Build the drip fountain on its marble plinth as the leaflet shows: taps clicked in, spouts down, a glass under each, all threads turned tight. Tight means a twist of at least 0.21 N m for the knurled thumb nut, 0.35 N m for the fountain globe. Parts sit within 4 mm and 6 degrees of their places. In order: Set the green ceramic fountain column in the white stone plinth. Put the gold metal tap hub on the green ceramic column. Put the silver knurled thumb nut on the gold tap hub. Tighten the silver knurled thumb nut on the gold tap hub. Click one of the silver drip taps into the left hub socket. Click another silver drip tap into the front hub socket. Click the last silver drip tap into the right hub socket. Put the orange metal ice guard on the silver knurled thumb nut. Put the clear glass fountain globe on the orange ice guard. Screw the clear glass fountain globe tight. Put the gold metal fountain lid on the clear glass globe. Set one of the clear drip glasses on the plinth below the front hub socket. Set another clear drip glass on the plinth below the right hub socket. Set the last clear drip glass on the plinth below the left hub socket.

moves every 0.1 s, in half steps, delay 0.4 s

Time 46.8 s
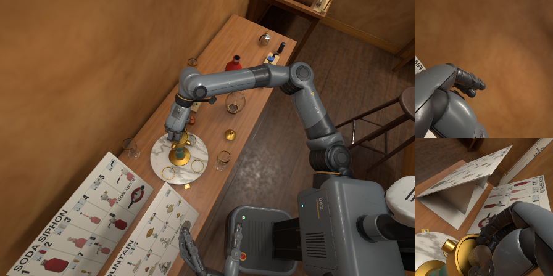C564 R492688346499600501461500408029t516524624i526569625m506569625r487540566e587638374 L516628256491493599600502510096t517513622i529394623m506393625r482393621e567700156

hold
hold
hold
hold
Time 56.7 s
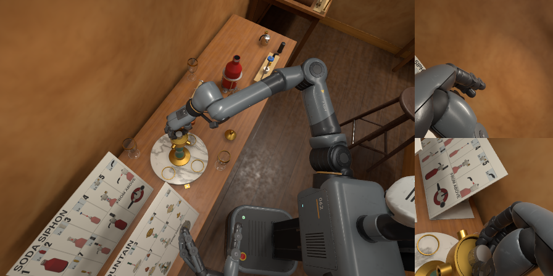C564 R492689346501600500402501482017t516531623i525565624m506562624r487540560e601635379 L516628256491493599600502509096t517513622i529394623m506393625r482393621e567700156

R497498498503606500500e423480456
R496498499501606498500t505521493m500491496r500501499
R496498499503608500500t505524492i499486496m500490496
R496498499503608500500t505525491e419490432
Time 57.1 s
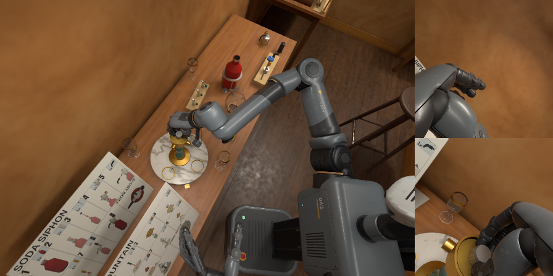C564 R492689346500600499415501553018t516530623i525565624m506562624r487542557e596633377 L516628256491493599600502509096t517513622i529394623m506393625r482393621e567700156

R494498501503608500500
R494500501501608498500t505524491e433484417
R496500502501608498500t506523492i499487496m500491496e440470401
R498500503503608500500e447472393
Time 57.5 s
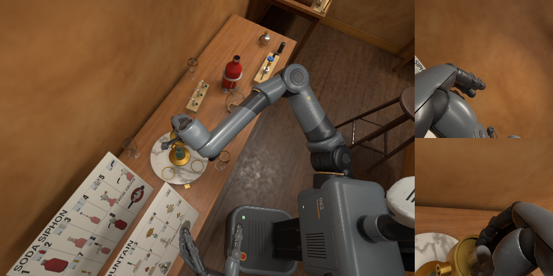C564 R492689346500600499479501598017t516529623i525565624m506562624r486543556e579631367 L516628256491493599600502510096t517513622i529394623m506393625r482393621e567700156

R495498504503608500500t506522492i499488496m500492496e450504408
R495498504500602500500t505522493m500492497e454526426
R495498504500566500500
Ri499486496
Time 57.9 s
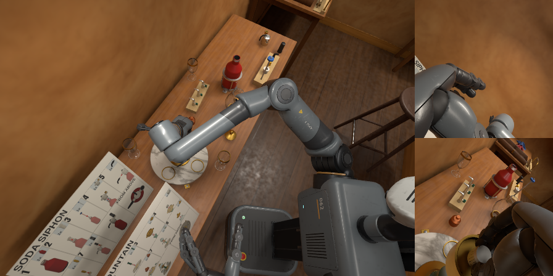C564 R492689345500600499556501583017t516529623i525565624m506562624r486543556e565627349 L516628256491493599600502510096t517513622i529394623m506393625r482393621e567700156

R498498503502504501500
hold
Rt505520494i499487496
R499502502t505518494i499488496m500492496
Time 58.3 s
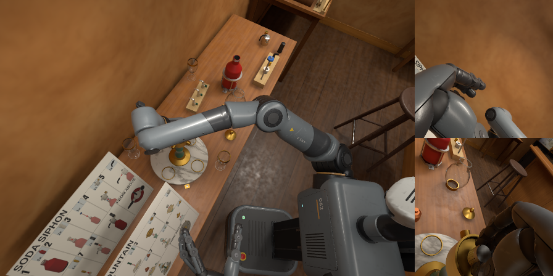C564 R492689345500600499593500538017t516530623i525566625m506563624r486543556e556629334 L516628256491493599600502510096t517513622i529394623m506393625r482393621e567700156

hold
hold
Rm500493497
Rt504517495i499489497m500494498
R498498503500496500500t502508498i500495499m500497499
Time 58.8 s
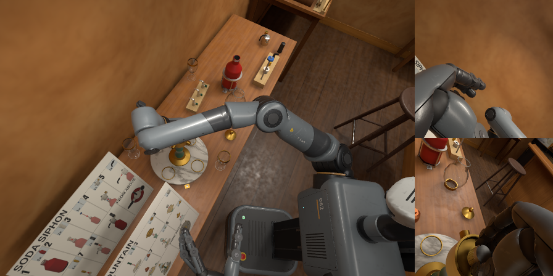C564 R492689344500600500593500537017t516530623i525565625m506562624r486543556e556629334 L516628256491493599600502509096t517513622i529394623m506393625r482393621e567700156

R498498506498488499500t500499500i500501500m500500499
R498498506498458499500t500499500m500501500
R498498503500420500500t500499500i500501500m500502500
R499498502499396502500t500498500i500502500m500502500e550442536
R500498500499392502500t500498500i500503500
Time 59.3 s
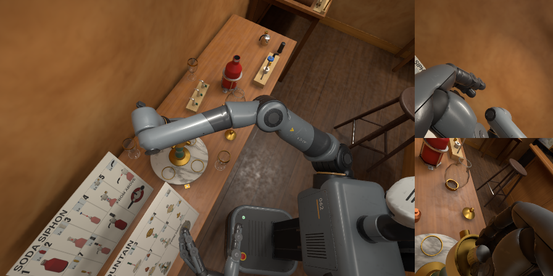C564 R492689345500600500592500539019t517529623i525566625m506562624r486543556e556629334 L516628256491493599600502509096t517513622i529394623m506393625r482393621e567700156

R500498500500392500500t501498500i500502500m500501500
R501500498500392500500e565486576
R501500498500392500500i500499500
R501500498499392502500m500501500r500500501e573522592
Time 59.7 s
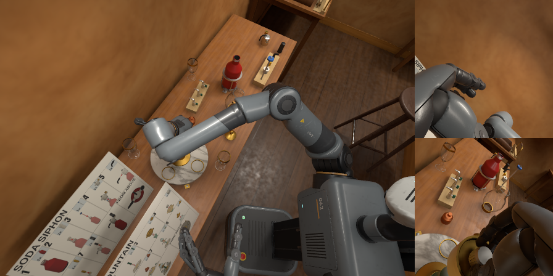C564 R491689345500600499553501585024t516526623i525568625m506566624r486543556e563621339 L516628256491493599600502509096t517513622i529394623m506393625r482393621e567700156

R503498500499392502500m500501500r500499502
R503498502500394500500
R502500501500394500500m500501500r500499504
R502500501497394500500m500501500r500499505
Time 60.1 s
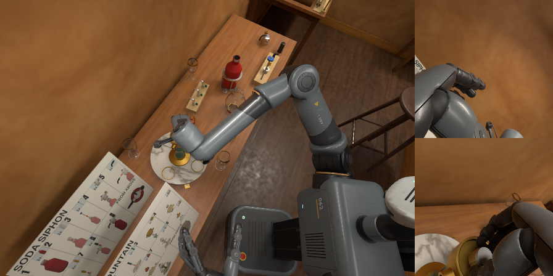C564 R491689345500600500474500596026t517525623i526569625m506567624r486543556e577617354 L516628256491493599600502509096t517513622i529394623m506393625r482393621e567700156

R500500503497400500500m500501500r500499505
R499498504497410500500r500499504e534514519
R499498504497416500500r500499503
R499498504498420499500r500500503
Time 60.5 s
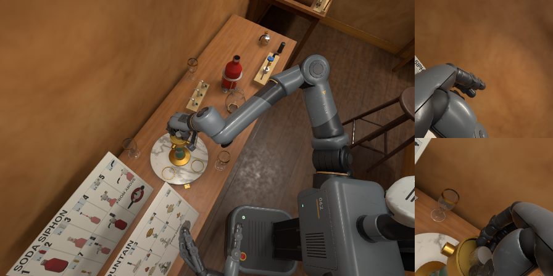C564 R492689345501600501412500547027t517525623i525569625m506568624r487541560e593624371 L516628256491493599600502509096t517513622i529394623m506393625r482393621e567700156

R499500504498422499500e484526508
R498500503498418499500e471540508
R499502504498412499500e454540500
R499500502498406499500
